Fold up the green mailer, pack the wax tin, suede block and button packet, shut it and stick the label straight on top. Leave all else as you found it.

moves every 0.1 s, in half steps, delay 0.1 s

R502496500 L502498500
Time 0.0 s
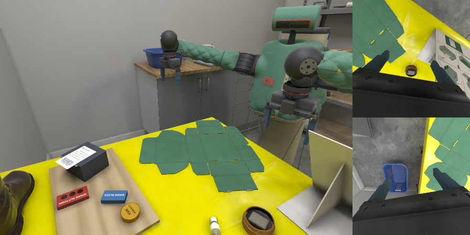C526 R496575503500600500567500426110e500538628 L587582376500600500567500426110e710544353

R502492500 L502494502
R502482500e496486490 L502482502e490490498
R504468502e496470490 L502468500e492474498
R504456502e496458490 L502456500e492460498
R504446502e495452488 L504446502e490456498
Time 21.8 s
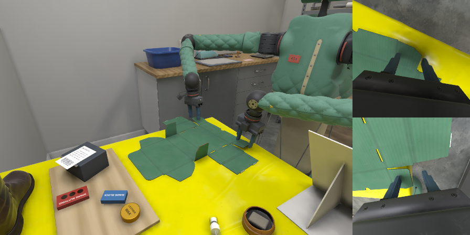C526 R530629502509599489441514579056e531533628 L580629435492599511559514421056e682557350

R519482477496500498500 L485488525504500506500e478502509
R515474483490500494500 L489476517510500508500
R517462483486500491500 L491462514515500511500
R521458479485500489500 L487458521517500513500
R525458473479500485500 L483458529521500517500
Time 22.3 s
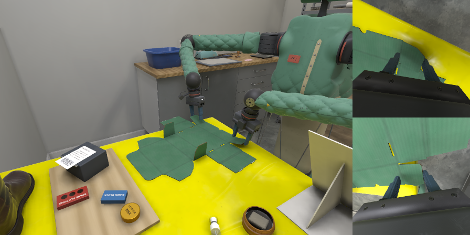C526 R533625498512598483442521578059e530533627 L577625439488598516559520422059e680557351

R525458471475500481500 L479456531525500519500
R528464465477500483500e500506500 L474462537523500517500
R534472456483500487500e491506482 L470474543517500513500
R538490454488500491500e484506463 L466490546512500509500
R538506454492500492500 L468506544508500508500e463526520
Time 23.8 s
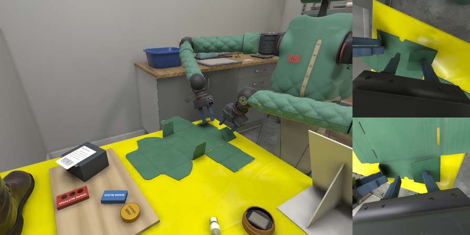C526 R546620480526590464446545572056e528536621 L564620457473590536554544428056e674565355

R469450477517500513500e479464443 L519456487480524497500e480450497
R453456434519500515500e467466395 L518464493476548505500e472436499
R447478402521500515500e463474358 L512472501472560507500
R447502388521500515500e467484341 L509484516472564507500e457468514
R449516382519500515500e474492333 L503494530472566507500e443468525
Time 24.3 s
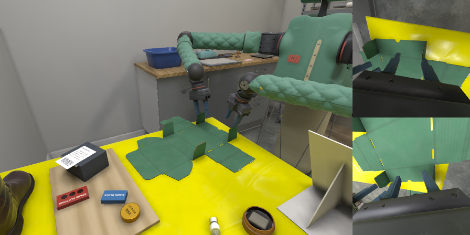C526 R536609471516596479442527577056e523526605 L568609454481595524529528409056e670552354

R453522386517500515500e484494335 L498498538472566505500e435470531
R461540396517500515500e495510340 L496516538474564503500e434484535
R468546403517500515500e503518350 L493520532476564501500e438484535
R479542427513500511500e509522383 L493526524476564499500e444488535
R488530453508500508500 L493532518476566497500e446488535
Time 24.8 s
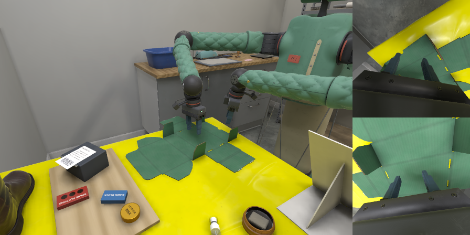C526 R523618442504600496440505580056e519525565 L567612463487599509468505405056e654544362

R495514480502500506500 L493536514478562497500
L492534510480556497500
L496526506486544497500
L498518504490530496500
L500508498
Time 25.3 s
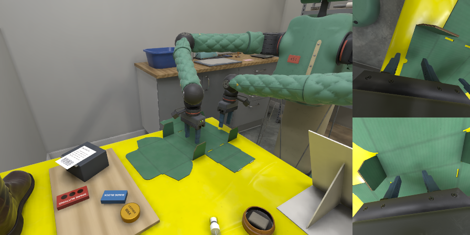C526 R521622435500600499440500580056e520526556 L565622466492600495424491436056e643541370

L502502500498504500500
R502498500 L502498500
hold
R502498502 L502498500
R500508500 L498506498
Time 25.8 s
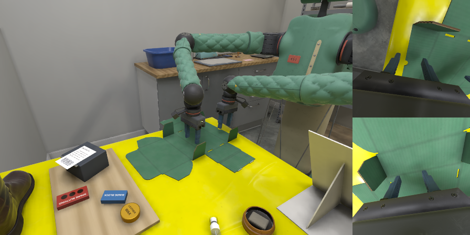C526 R521623435500600500440500580056e520526556 L564623466492599493420490441056e641540371

R496522500502500500500 L494516498
R492536500 L488526499502498502500
R488544501 L486530497
R494536500500502500500e505528480 L490522494e494514506
R500522500 L494512496e494508506
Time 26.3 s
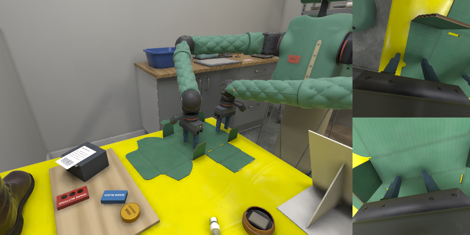C526 R519630435500600501440500580056e520531554 L562629466491599494421490440056e641544372

R502524500 L494504494
L494502492
L494500492
L494498494
L496486496
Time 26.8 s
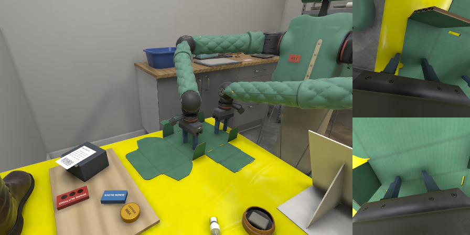C526 R519630435500600500440500580056e520531553 L560630465492600494420490440057e640545372

L496472496
L492460492
R502524502 L487454489
L481452483
L477454481
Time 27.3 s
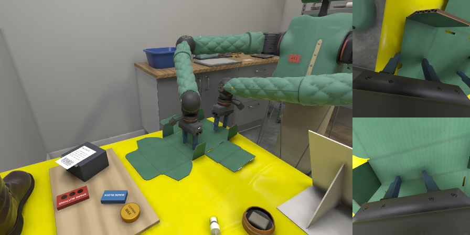C526 R518630435500600500440500580056e520531553 L559624464492600495420491440059e640541372

L496470494496500506500
L521494511492500510500e500492500
L533526521492498510500e498510502
L531546523494500508500e494524506
L519554513
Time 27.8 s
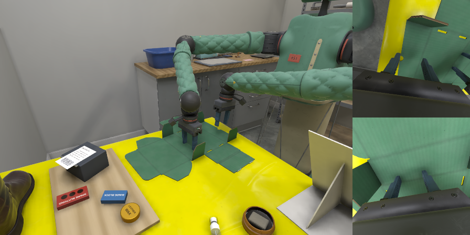C526 R518630435500600500440500580056e520531553 L561620465489599492421486440056e640538371

L502542500498500504500
L490522490496500504500
L483498487496500504500
L481484485494500508500
L483472485492500510500
